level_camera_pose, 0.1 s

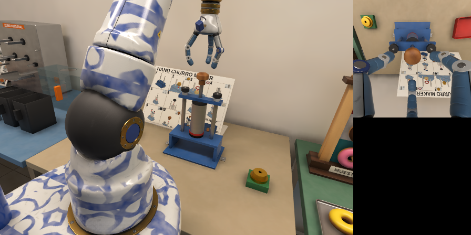R 104 140 738, 0 100 -1, -58 1 81, 75, tips 0 -46 146, 39 23 147, -39 23 147. Base. Camera 511, 2 44 90, 100 -5 0
R526535435500600499442501581075t500500500i500500500m500500500 B500500500

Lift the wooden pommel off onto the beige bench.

R526542435500600499442501581075t500499500
